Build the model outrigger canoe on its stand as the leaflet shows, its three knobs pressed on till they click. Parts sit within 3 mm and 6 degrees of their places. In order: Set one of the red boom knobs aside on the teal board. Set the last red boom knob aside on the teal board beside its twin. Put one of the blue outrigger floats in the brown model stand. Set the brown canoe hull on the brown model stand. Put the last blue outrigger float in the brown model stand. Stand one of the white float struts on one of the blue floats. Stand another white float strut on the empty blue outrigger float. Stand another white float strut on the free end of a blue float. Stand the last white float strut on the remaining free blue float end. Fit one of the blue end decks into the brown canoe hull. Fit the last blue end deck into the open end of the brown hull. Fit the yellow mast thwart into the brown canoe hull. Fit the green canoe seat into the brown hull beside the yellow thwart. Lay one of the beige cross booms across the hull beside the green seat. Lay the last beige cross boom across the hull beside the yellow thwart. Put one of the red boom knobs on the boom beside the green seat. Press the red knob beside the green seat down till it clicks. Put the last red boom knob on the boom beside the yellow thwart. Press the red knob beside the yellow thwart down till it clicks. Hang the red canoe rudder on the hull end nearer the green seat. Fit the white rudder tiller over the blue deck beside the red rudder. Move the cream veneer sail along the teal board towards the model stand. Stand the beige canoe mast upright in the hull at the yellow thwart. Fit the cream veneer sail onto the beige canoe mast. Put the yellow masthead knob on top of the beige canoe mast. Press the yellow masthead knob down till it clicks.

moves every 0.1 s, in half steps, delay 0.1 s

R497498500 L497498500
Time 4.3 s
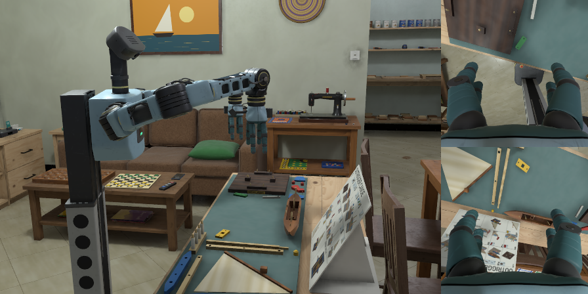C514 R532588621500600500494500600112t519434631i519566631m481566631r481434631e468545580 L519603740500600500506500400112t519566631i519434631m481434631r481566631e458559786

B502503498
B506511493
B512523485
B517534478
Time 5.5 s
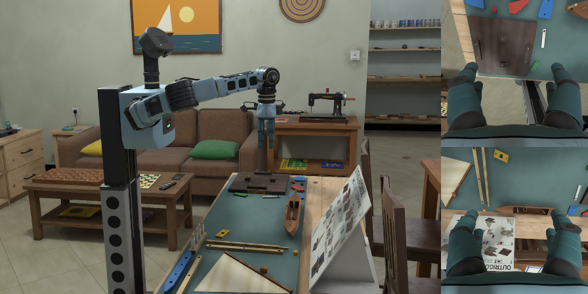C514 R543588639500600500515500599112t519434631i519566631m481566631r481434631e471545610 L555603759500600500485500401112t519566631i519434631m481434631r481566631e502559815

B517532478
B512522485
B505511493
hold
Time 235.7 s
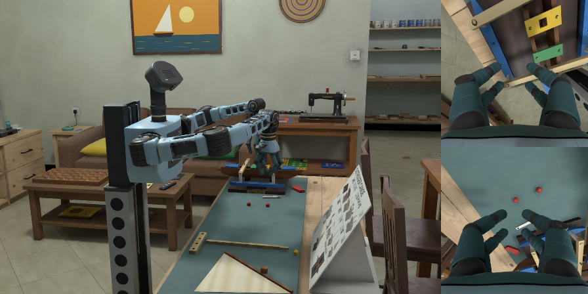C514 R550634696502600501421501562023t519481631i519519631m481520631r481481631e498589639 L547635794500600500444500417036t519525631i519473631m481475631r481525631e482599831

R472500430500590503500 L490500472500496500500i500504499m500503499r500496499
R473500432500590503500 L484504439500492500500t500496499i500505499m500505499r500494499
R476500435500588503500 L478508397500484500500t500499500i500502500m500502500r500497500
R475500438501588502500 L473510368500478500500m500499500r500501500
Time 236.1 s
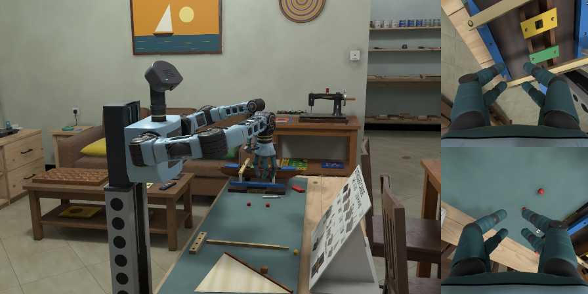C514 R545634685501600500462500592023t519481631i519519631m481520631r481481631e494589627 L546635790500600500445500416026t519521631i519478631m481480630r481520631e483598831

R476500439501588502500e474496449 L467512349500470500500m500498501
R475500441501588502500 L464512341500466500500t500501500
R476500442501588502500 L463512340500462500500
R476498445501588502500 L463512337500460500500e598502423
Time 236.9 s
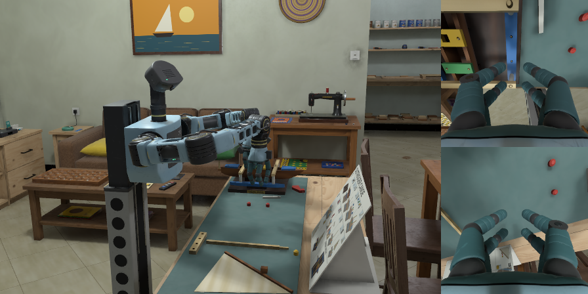C514 R538634666501600501558499581023t519481631i519519631m481520631r481480631e485588610 L535639741500600501481501402026t519521631i519479631m481479631r481521631e509600811

R477500446498588501500 L464514338500460500500
R477500446498588501500e467496465 L466520344499464498500
R477500446501588502500e464496465 L469538366497468500500
R477498446501588502500 L476556394497474500500
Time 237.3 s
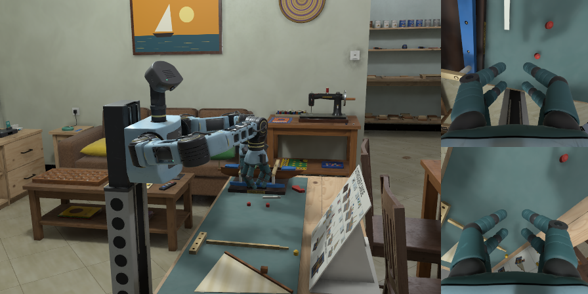C514 R535634657501600500590499543023t519481631i519519631m481520631r481480631e479588604 L529642715500600502503502400026t519521631i519479631m481479631r481521631e521600789

R477500446501588502500 L483568431497480500500
R478498448500588500500 L490568462499486498500
R478500448500590500500 L495556484
R477498446498590501500 L496540495
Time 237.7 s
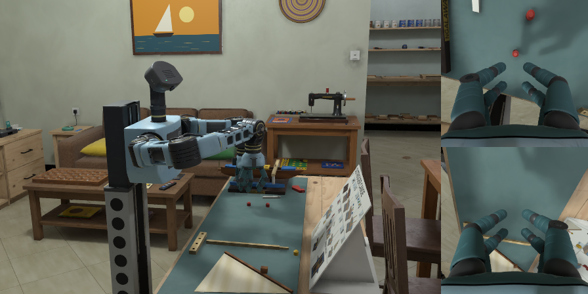C514 R531634648500600501600500494023t519481631i519519631m481520631r481480631e473588598 L526651701500600501516501401026t519521631i519479631m481479631r481521631e524604776

R476500445498588501500e460498473 L500522500
R476500442498588501500
R476500442500588500500
R475500441500588500500
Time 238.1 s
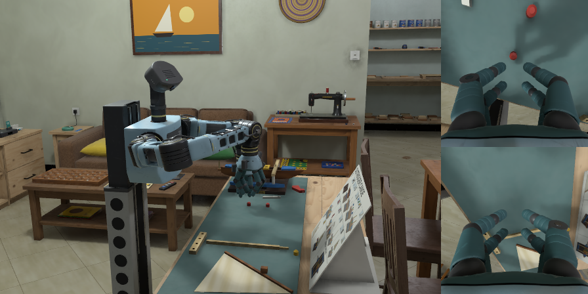C514 R527634639501600500584500446023t519481631i519519631m481520631r481480631e465588594 L526657700500600501518501402026t519521631i519479631m481479631r481521631e524606776

R475498438500588500500 L498500501
R473498435501588502500
R473498432500588503500
R470500429498588501500
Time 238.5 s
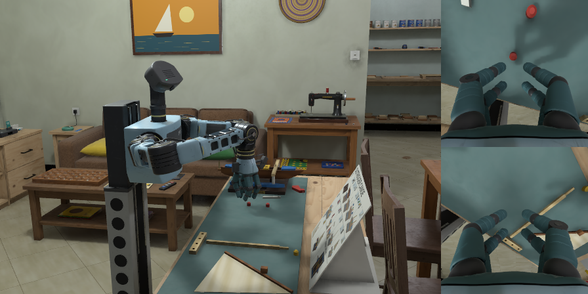C514 R523634628501600501548500412023t519481631i519519631m481520631r481480631e457590589 L526657700500600501518501402026t519521631i519479631m481479631r481521631e524606776

R470500429498582501500
R470500431498574501500
R474498439498560501500
R477498446498548501500
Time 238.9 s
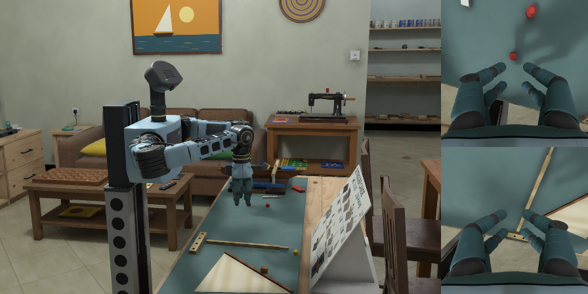C514 R519635616500600501502501400023t519481631i519519631m481520631r481480631e449592586 L526657700500600501518501402026t519521631i519479631m481479631r481521631e524606776

R483498460500534500500
R487498472500524500500
hold
hold
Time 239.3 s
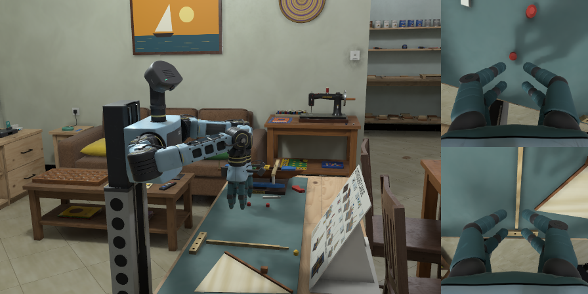C514 R515635609500600501479501402023t519481631i519519631m481520631r481480631e444593585 L526657700500600501518501402026t519521631i519479631m481479631r481521631e524606776

hold
hold
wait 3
R499498506
R501498507
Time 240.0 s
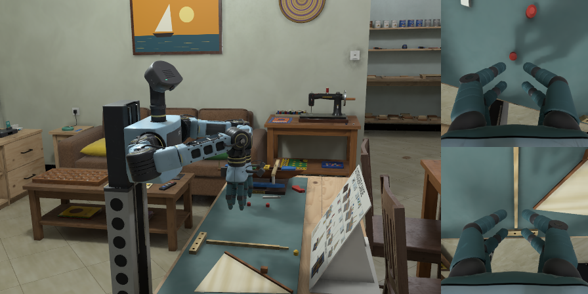C514 R515635608500600501477501403023t519481631i519519631m481520631r481480631e443593585 L526657700500600501518501402026t519521631i519479631m481479631r481521631e524606776

Re504492502
hold
hold
hold
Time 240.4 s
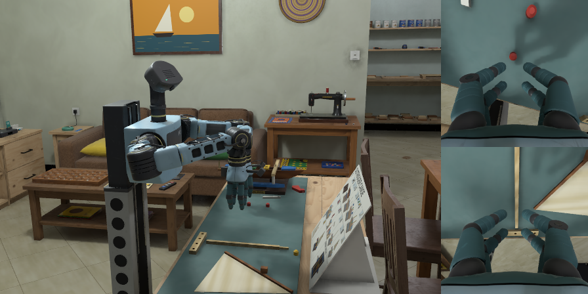C514 R515635608500600501477501403023t519481631i519519631m481520631r481480631e443593585 L526657700500600501518501402026t519521631i519479631m481479631r481521631e524606776

L498502504
L499520506497500500500
L502540509
L502552509
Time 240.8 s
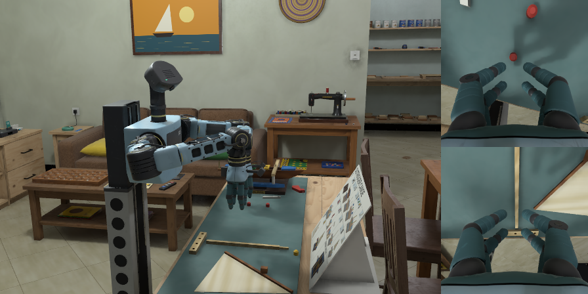C514 R515635608500600501477501403023t519481631i519519631m481520631r481480631e443592585 L526659700500600500518500402026t519521631i519479631m481479631r481521631e524607776

L501552507
L499540506
L498526504
L498514501
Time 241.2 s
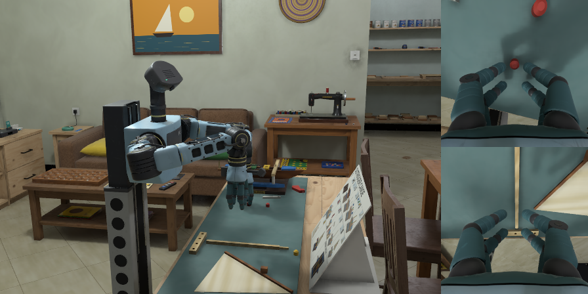C514 R515635608500600501477501403023t519481631i519519631m481520631r481480631e443592585 L526667701500600500518500402026t519521631i519479631m481479631r481521631e523610778

hold
L498502501
hold
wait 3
Lt500496500i500505500m500505500r500496500
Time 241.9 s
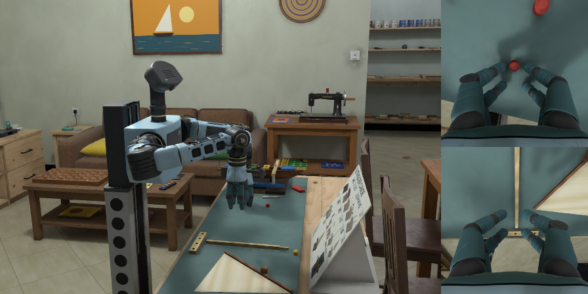C514 R515635608500600501477501403023t519481631i519519631m481520631r481480631e443592585 L526668701500600500518500402026t519521631i519479631m481479631r481521631e523611778

hold
Lt500496500i500505500m500505500
Lt500496500i500505500m500505500r500496500
Lt500496500i500504500m500505500r500496500
Lt500496500r500496500
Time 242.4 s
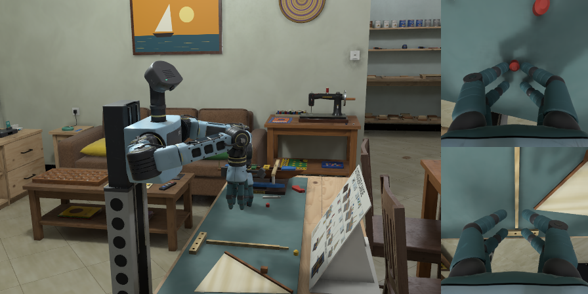C514 R515635608500600501477501403023t519481631i519519631m481520631r481480631e443592585 L526668701500600500518500402016t519517631i519484631m481484631r481517631e523611778

Lt500499500i500503499m500503499r500499500
Lt500496498i500509497m500508497r500493498
Lt500492496i500515493m500513494r500488495
Lt500490496i500516493m500513494r500487494
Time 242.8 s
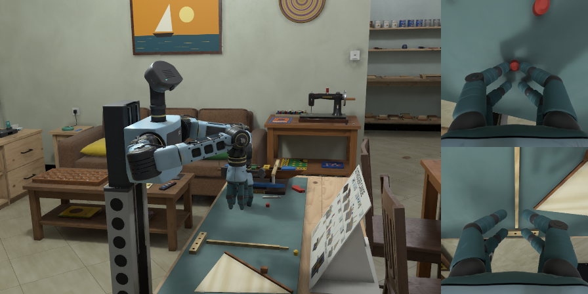C514 R515635608500600501477501403023t519481631i519519631m481520631r481480631e443592585 L526668701500600500518500402013t519515631i519486631m481489630r481513630e523611778

Lt500489496i500516493m500510495r500490495
hold
L500488503
L500468503
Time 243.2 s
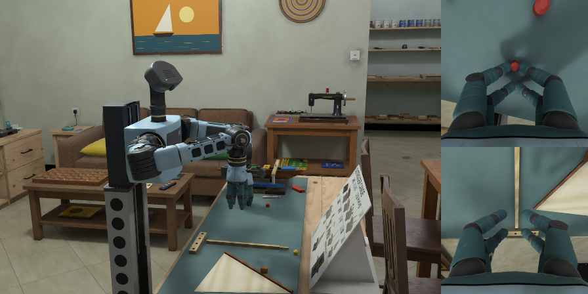C514 R515635608500600501477501403023t519481631i519519631m481520631r481480631e443592585 L526668701500600500518500402010t519514630i519487630m481495628r481507628e523611778

L499442506
L498418510500498500500
L496400534500494500500
L497392569500490500500
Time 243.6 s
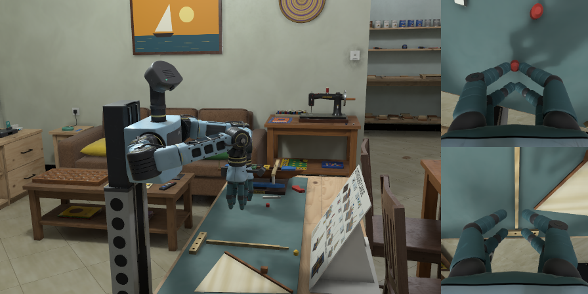C514 R515635608500600501477501403023t519481631i519519631m481520631r481480631e443592585 L526660701500600500518500402010t519514630i519487630m481495628r481507628e524608778

L495402612500484500500
L496424645501480502500
L494446664501474502500
L495460674501472502500
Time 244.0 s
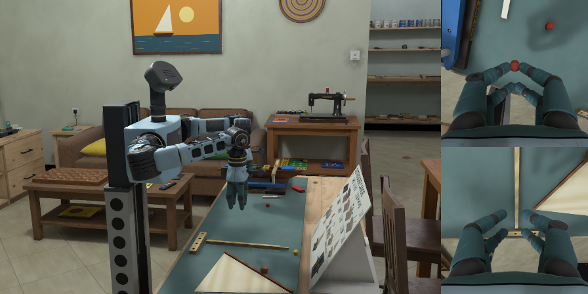C514 R515635608500600501477501403023t519481631i519519631m481520631r481480631e443592585 L526644716501600499526499403010t519514630i519487630m481495628r481507628e520601792

L493466676501470502500
L493468678501470502500
L493470673503472503500
L494470667504476502500
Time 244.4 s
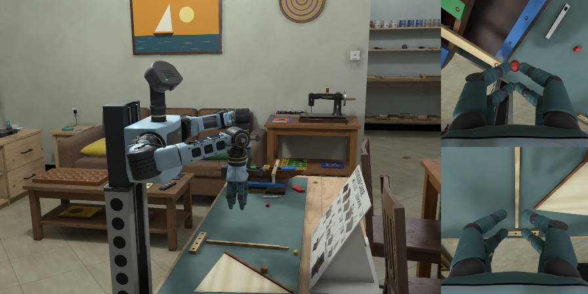C514 R515635608500600501477501403023t519481631i519519631m481520631r481480631e443592585 L526638744501600498541498409010t519514630i519487630m481495628r481507628e504600817

L493480647504480502500
L493492622503486500500
L495508586503490500500
L498520551
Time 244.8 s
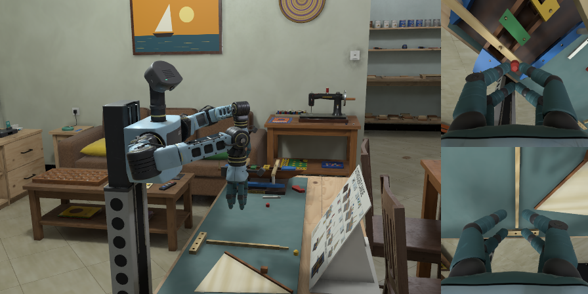C514 R515634609500600501477501403023t519481631i519519631m481520631r481480631e443592585 L526634769500600499552499414010t519514630i519487630m481495628r481507628e484598831

L499522524
hold
hold
L497500500500500500500
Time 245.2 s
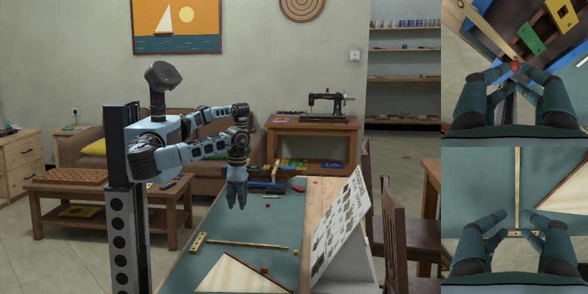C514 R515635608500600501477501403023t519481631i519519631m481520631r481480631e444592585 L526637775500600500554500416010t519514630i519487630m481495628r481507628e478598833

hold
hold
L498510501
L500520500
L500522500
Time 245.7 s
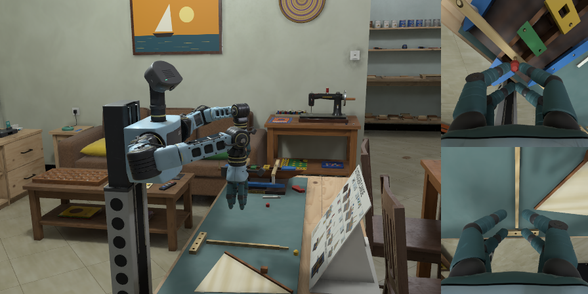C514 R515635608500600501477501403023t519481631i519519631m481520631r481480631e444592585 L526638775500600500553500416010t519514630i519487630m481495628r481507628e478598833

L500516500
L497510500
hold
hold
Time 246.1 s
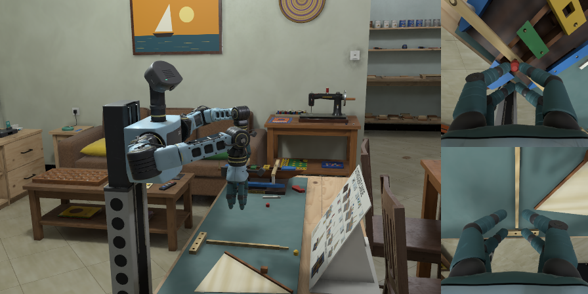C514 R515635609500600501477501403023t519481631i519519631m481520631r481480631e444592585 L526641775500600500553500415010t519514630i519487630m481495628r481507628e478599833

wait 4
L500500500
L500502500
L500506500
L500508500503500500500
L497510500
